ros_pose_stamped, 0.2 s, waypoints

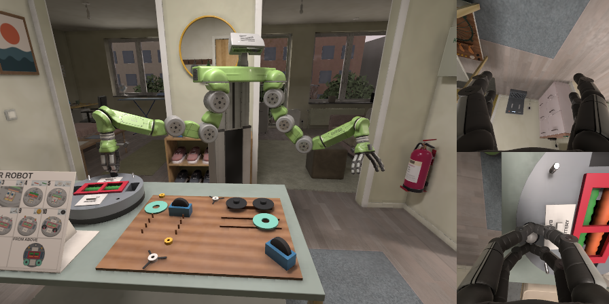R -11 -711 103, 1 -3 -100, 91 -41 2, 0, tips 21 -3 145, 18 7 147, -18 0 143, -18 -10 147. L 550 456 34, 41 -14 -90, 32 95 0, 126, tips 18 74 147, 18 -74 147, -18 -74 147, -18 74 147. Base. Camera 1118 -730 506, -82 48 -31, 51 86 -1
right_pose: {position: {x: -0.0112, y: -0.7113, z: 0.1030}, orientation: {x: 0.839, y: 0.543, z: -0.004, w: 0.017}}
right_gripper: {position: 0.0000}
right_thumb: {thumb_x: 0.0206, thumb_y: -0.0032, thumb_z: 0.1451}
right_index: {index_x: 0.0184, index_y: 0.0072, index_z: 0.1466}
right_middle: {middle_x: -0.0184, middle_y: 0.0002, middle_z: 0.1434}
right_ring: {ring_x: -0.0184, ring_y: -0.0104, ring_z: 0.1473}
left_pose: {position: {x: 0.5505, y: 0.4557, z: 0.0338}, orientation: {x: 0.160, y: 0.961, z: -0.038, w: 0.221}}
left_gripper: {position: 0.1261}
left_thumb: {thumb_x: 0.0184, thumb_y: 0.0740, thumb_z: 0.1466}
left_index: {index_x: 0.0184, index_y: -0.0740, index_z: 0.1466}
left_middle: {middle_x: -0.0184, middle_y: -0.0740, middle_z: 0.1466}
left_ring: {ring_x: -0.0184, ring_y: 0.0741, ring_z: 0.1465}
base: {forward: 0.0000, left: 0.0000, turn_left: 0.000}

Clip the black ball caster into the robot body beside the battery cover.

right_pose: {position: {x: -0.0115, y: -0.7119, z: 0.0925}, orientation: {x: 0.839, y: 0.544, z: 0.001, w: 0.017}}
right_thumb: {thumb_x: 0.0186, thumb_y: 0.0078, thumb_z: 0.1391}
right_index: {index_x: 0.0184, index_y: -0.0138, index_z: 0.1356}
right_middle: {middle_x: -0.0184, middle_y: -0.0118, middle_z: 0.1364}
right_ring: {ring_x: -0.0184, ring_y: 0.0116, ring_z: 0.1363}
left_pose: {position: {x: 0.5504, y: 0.4555, z: 0.0339}, orientation: {x: 0.160, y: 0.961, z: -0.037, w: 0.221}}
